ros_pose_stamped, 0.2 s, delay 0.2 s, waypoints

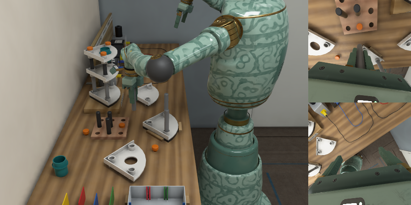R 419 -309 337, 27 0 -96, 0 -100 0, 110. L 402 321 162, 0 1 -100, 3 -100 -1, 19. Base. Camera -206 1451 850, 36 -80 -48, -91 -40 -2
right_pose: {position: {x: 0.4186, y: -0.3090, z: 0.3374}, orientation: {x: 0.991, y: 0.002, z: 0.136, w: 0.002}}
right_gripper: {position: 0.1100}
left_pose: {position: {x: 0.4021, y: 0.3208, z: 0.1619}, orientation: {x: -1.000, y: -0.013, z: -0.002, w: 0.003}}
left_gripper: {position: 0.0186}
base: {forward: 0.0000, left: 0.0000, turn_left: 0.000}

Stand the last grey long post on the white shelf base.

right_pose: {position: {x: 0.4181, y: -0.3091, z: 0.3372}, orientation: {x: 0.991, y: 0.002, z: 0.132, w: 0.002}}
left_pose: {position: {x: 0.3507, y: 0.2796, z: 0.1197}, orientation: {x: -1.000, y: -0.014, z: -0.001, w: 0.007}}
left_gripper: {position: 0.0000}
base: {forward: -0.0002, left: 0.0003, turn_left: -0.001}
